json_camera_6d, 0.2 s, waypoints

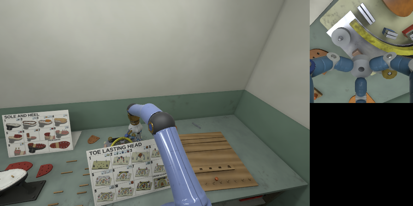R -127 248 873, 0 83 55, -55 -46 70, 27, tips 0 -21 132, 19 10 132, -19 10 132. Base. Camera 807, 0 -83 -56
{"arm": {"position": [-0.127, 0.248, 0.873], "rotation": [-0.835, 0.305, -0.458, -0.550, -0.461, 0.697], "gripper": 0.027, "thumb": [0.000, -0.021, 0.132], "index": [0.019, 0.010, 0.132], "middle": [-0.019, 0.010, 0.132]}, "base": [0.000, 0.000, 0.000]}

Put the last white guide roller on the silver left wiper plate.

{"arm": {"position": [-0.176, 0.262, 0.851], "rotation": [-0.811, 0.322, -0.489, -0.586, -0.450, 0.674], "gripper": 0.013, "thumb": [0.000, -0.014, 0.128], "index": [0.013, 0.004, 0.128], "middle": [-0.012, 0.006, 0.128]}, "base": [0.000, 0.000, 0.000]}
